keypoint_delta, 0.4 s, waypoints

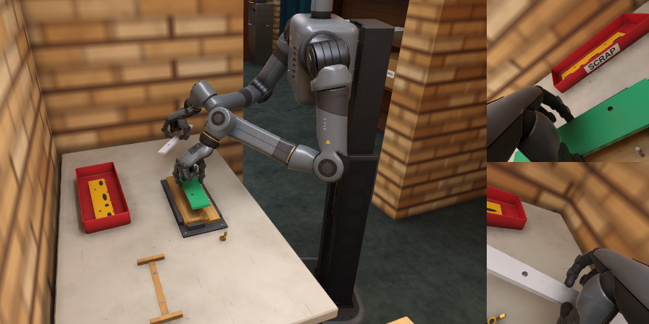R -249 596 1335, -4 100 0, -90 -4 42, 12, tips 17 27 108, 26 65 109, 6 45 63, -14 43 56. L -165 614 1045, -2 100 -2, 87 3 49, 32, tips 16 -12 124, 26 -76 125, 6 -45 64, -13 -42 57. Base. Camera 696, 0 46 89, 100 0 0

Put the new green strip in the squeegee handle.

R500499500490500504511501495t503515493i499486493m500500500r500500500 L516501507488499492515501507t503481498i499519496m500500500r500501500
